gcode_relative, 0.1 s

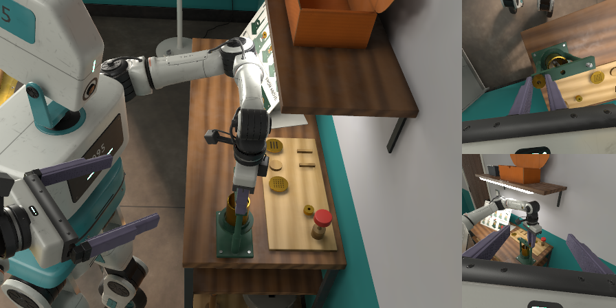R 330 -171 535, 46 85 -27, 87 -49 -7, 128. L 444 118 221, 0 0 -100, -23 97 0, 28. Base. Camera 624 -578 1154, -21 65 -73, 93 37 7

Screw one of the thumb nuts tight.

T2 G91 G1 X0.0 Y0.0 Z0.0 A0.0 B0.0 C-3.1 S0.2
